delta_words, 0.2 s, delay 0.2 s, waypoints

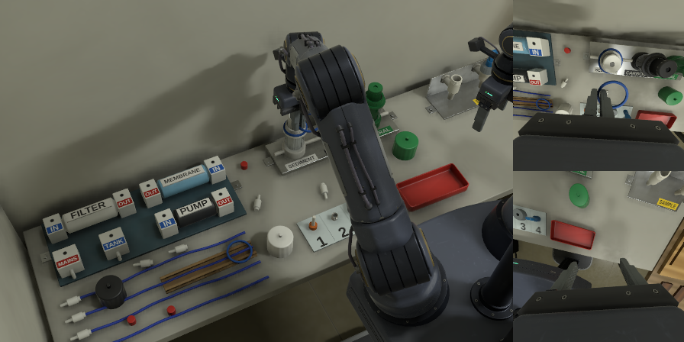R 508 1057 942, 0 100 -1, 72 0 70, 80. L 89 1101 956, 0 100 -1, 91 1 42, 5. Base. Camera 1281, 0 80 60, 100 0 0

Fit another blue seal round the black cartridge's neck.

R right 0 cw 1 L right 61 down 5 away 76 tipaway 0 close 5 B500500500
